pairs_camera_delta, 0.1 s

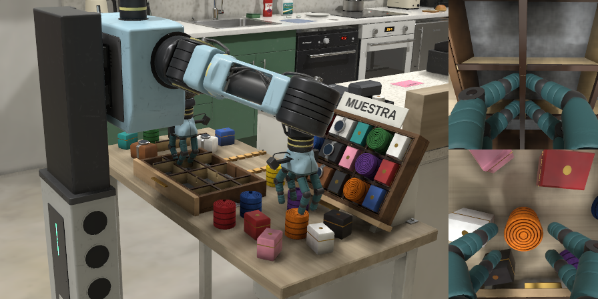R 174 125 1444, -1 95 32, -55 -27 79, 55, tips 19 -36 131, 19 35 131, -19 35 131, -19 -35 131. L -123 31 1831, -2 95 31, 56 27 -79, 0, tips 19 7 130, 19 -8 131, -19 -8 131, -19 7 131. Base. Camera 662, 1 -95 -32

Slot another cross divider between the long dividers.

R: position x=+0 y=+0 z=+0 rotation rx=-0.1 ry=+0.0 rz=+0.0 grip=+1 thumb thumb_x=+0 thumb_y=+0 thumb_z=+0 index index_x=+0 index_y=+0 index_z=+0 middle middle_x=+0 middle_y=+0 middle_z=+0 ring ring_x=+0 ring_y=+0 ring_z=+0 | L: position x=+0 y=+7 z=+3 rotation rx=-0.1 ry=+0.1 rz=-0.1 thumb thumb_x=+0 thumb_y=-23 thumb_z=-15 index index_x=+0 index_y=+38 index_z=-30 middle middle_x=+0 middle_y=+38 middle_z=-30 ring ring_x=+0 ring_y=-37 ring_z=-30 | base forward=+0 left=+0 turn_left=+0.0
